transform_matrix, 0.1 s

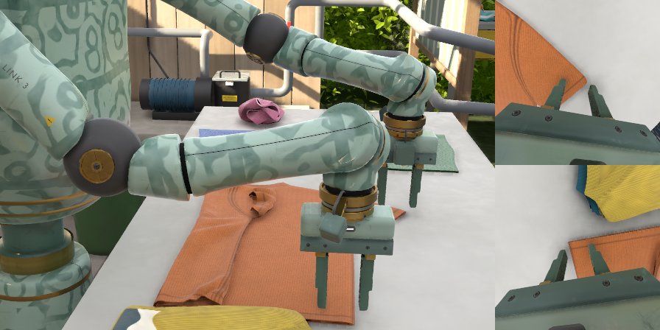R 530 -87 831, 0 -1 -100, -98 -22 0, 41. L 556 281 829, -1 0 -100, 98 21 -1, 43. Base. Camera 652 -833 1269, -30 90 -33, 95 32 0
right matrix: 0.219 -0.976 0.004 0.530 -0.976 -0.219 -0.007 -0.087 0.008 -0.003 -1.000 0.831; gripper: 0.041
left matrix: -0.215 0.977 -0.006 0.556 0.977 0.215 -0.005 0.281 -0.003 -0.007 -1.000 0.829; gripper: 0.043
base: 0.000 0.000 0.000

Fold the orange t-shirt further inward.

right matrix: 0.220 -0.976 0.005 0.530 -0.976 -0.220 -0.008 -0.088 0.009 -0.003 -1.000 0.831
left matrix: -0.218 0.976 -0.005 0.555 0.976 0.218 -0.004 0.281 -0.003 -0.006 -1.000 0.830
